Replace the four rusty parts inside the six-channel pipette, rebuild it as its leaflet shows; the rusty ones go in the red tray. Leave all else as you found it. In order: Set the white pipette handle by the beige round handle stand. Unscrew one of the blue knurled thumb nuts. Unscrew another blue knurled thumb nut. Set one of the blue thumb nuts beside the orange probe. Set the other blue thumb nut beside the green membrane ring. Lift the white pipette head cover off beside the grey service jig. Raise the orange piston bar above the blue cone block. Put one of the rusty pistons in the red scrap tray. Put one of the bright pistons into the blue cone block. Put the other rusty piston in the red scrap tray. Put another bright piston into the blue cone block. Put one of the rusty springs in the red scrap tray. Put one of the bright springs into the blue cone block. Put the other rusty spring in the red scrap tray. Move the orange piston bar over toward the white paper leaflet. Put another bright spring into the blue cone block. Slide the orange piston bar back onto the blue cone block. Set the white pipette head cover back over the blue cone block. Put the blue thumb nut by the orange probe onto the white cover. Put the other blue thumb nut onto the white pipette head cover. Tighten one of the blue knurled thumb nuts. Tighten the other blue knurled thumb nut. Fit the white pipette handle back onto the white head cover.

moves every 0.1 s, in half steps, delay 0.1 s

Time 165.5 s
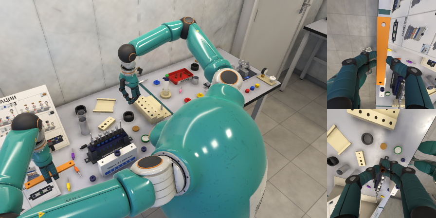C543 R474678463499600504581503442001t500490645i512508647m488509647e539611504 L413684366500600500441500580016t500517645i512484646m488484646e431625293

R555504596507526501500
R555506596507528501500
R555504596506528504500
R555504596506530504500
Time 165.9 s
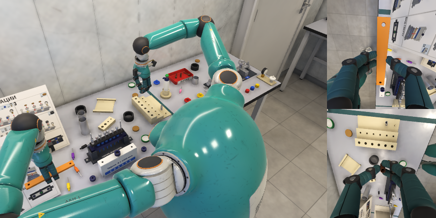C543 R488679487498600509565508425001t500490645i512508647m488509647e558611509 L413684366500600500441500580016t500517645i512484646m488484646e431625293

R557504595506530504500
R555504596506532504500e572500497
R554504594507532505500e568496493
R554502594508530507500
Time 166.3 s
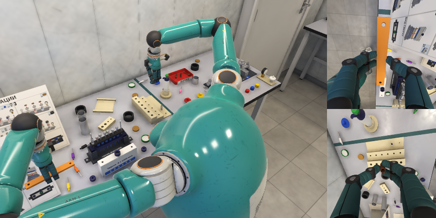C543 R498680506497599513548513413001t500490645i512508647m488509647e575611509 L413683366500600500440500580016t500517645i512484646m488484646e431625293

R555504596507530505500
R555504596507532505500
R554504594506530508500
R555504596506530508500 Lt500485494m500514494
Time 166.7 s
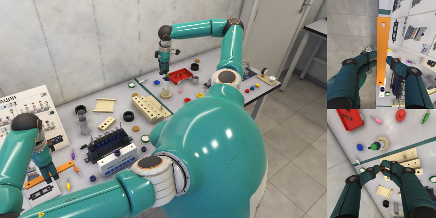C543 R510681527496598519525519405001t500490645i512508647m488509647e587612506 L413684366500600500441500580016t500517645i512484646m488484646e431625293

R557504595506530508500
R556508593506528508500
R553520592506526508500
R550532591505524506500
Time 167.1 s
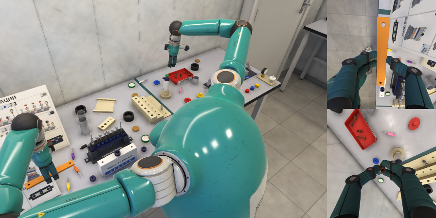C543 R522682548495597524503524403001t500490645i512508647m488509647e594613505 L413684366500600500441500580016t500517645i512484646m488484646e431625293

R550540591505524506500
R550542587505522506500
R548542581504518507500
R542542575504516507500e483512511
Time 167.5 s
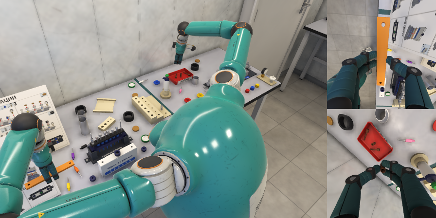C543 R535692570494596528483527405001t500490645i512508647m488509647e593617506 L413684366500600500441500580016t500517645i512484646m488484646e431625293

R536540563504512504500e479512513
R528536551504508503500e479514511
R517540529
R507526514503502501500
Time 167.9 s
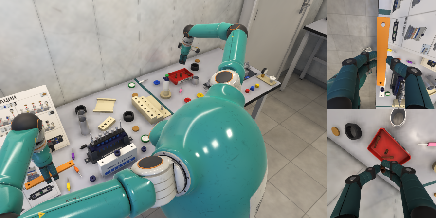C543 R541700581495595530476528407001t500490645i512508647m488509647e588620508 L413684366500600500441500580016t500517645i512484646m488484646e431625293

R503516505
hold
R499502498
hold
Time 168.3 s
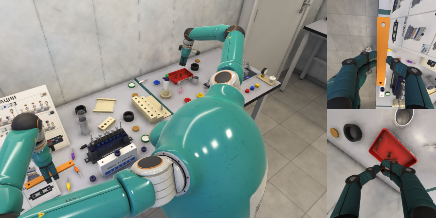C543 R541703582494595531476528407001t500490645i512508647m488509647e588620508 L413684366500600500441500580016t500517645i512484646m488484646e431625293

hold
hold
R504512504
R512526510
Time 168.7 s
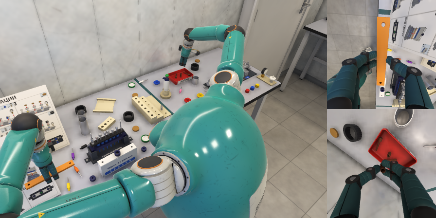C543 R542704582494595531476529407001t500490645i512508647m488509647e587621508 L413684366500600500441500580016t500517645i512484646m488484646e431625293

R515536512
R516540514
R516548514
R514552511
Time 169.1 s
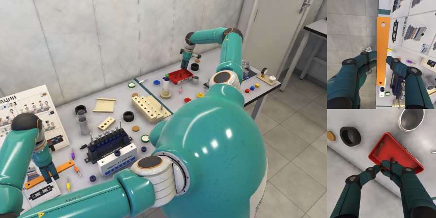C543 R545713585494595530476528407001t500490645i512508647m488509647e585625510 L413684366500600500441500580016t500517645i512484646m488484646e431625293

R508548507
R502542504
R500534500
R499524498
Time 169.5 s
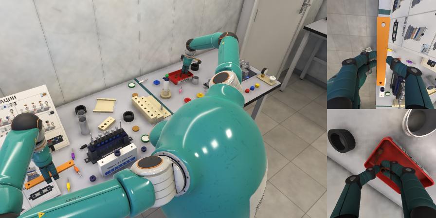C543 R546724585494595530476528407001t500490645i512508647m488509647e582631511 L413684366500600500441500580016t500517645i512484646m488484646e431625293

R500512500
hold
hold
hold
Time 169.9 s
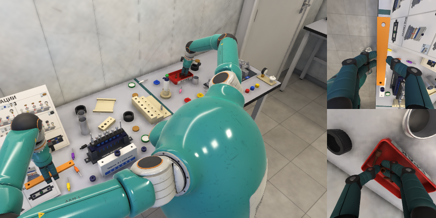C543 R546724586494595531476528407001t500490645i512508647m488509647e582631511 L413684366500600500441500580016t500517645i512484646m488484646e431625293

Rt500502500i500498499m500499500
Rt500501500i500499500
Rt500499500i500501500m500501500
Rt500498500i500503500m500503500
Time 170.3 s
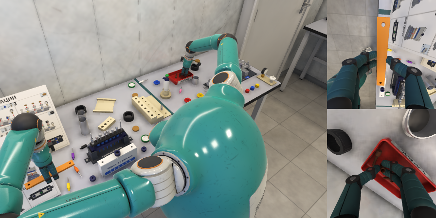C543 R546724586494595531476528407003t500489646i512509647m488509647e582631511 L413684366500600500441500580016t500517645i512484646m488484646e431625293

Rt500496500i500504500m500504500
Rt500495500i500506500m500505500
Rt500494500i500508500m500507500
hold
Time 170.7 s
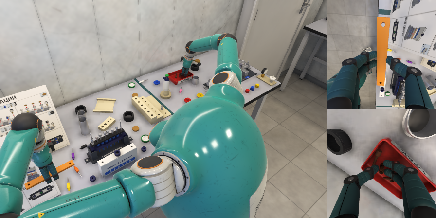C543 R546724586494595531476528407013t500484646i512514647m488514647e582631511 L413684366500600500441500580016t500517645i512484646m488484646e431625293

hold
hold
Rt500499500
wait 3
R500498500
hold
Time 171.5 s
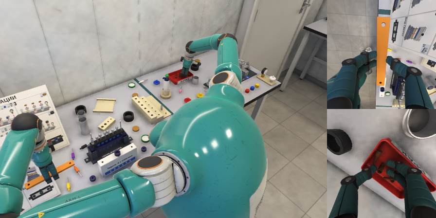C543 R546724586494595531476528407020t500481646i512518647m488518647e582631511 L413684366500600500441500580016t500517645i512484646m488484646e431625293

hold
R500498500 Lm500513495
R499486498t500499500i500501500m500502500
R498468496
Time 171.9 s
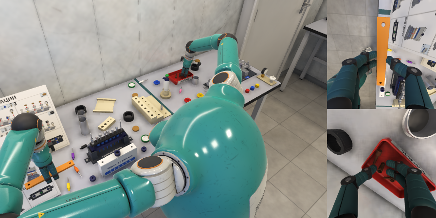C543 R546722585494595531476528407021t500480646i512519647m488519647e583630511 L413684366500600500441500580016t500517645i512484646m488484646e431625293

R495452489t500499500
R490444476498500501500
R484440459496500500500
R477440445495500498500
